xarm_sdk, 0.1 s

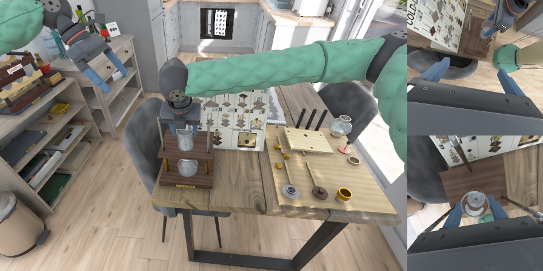R 656 8 220, 26 -5 -96, -17 -98 0, 58. L 737 205 378, -10 -52 -85, -98 19 0, 110. Base. Camera 148 -5 648, 75 -7 -66, -9 -100 0
right.set_servo_cartesian([656.2, 7.8, 219.7, 179.9, -15.4, -10.0])
right.set_gripper_position(445)
left.set_servo_cartesian([736.7, 205.3, 378.3, 179.7, -32.1, -100.7])
left.set_gripper_position(850)
base.move(0.0, 0.0, 0.0)

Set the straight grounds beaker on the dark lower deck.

right.set_servo_cartesian([656.2, 6.9, 215.3, 179.9, -15.4, -10.0])
right.set_gripper_position(405)
left.set_servo_cartesian([736.9, 204.9, 378.6, 179.6, -32.0, -100.7])
